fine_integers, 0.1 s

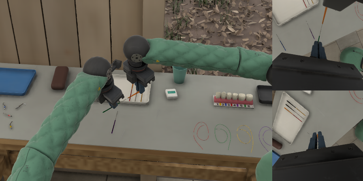R 803 -419 168, 11 -24 -96, -99 9 -14, 6. L 816 -287 171, 10 -41 -91, -99 7 -14, 2. Camera 27 538 1069, 51 -62 -59, -77 -64 0
80348,-41897,16759,20237,-22611,3964,575,81605,-28673,17085,19367,-21363,5549,219

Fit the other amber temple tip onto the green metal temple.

80362,-41871,16754,20239,-22607,3963,0,81656,-28646,17100,19269,-21438,5512,1319
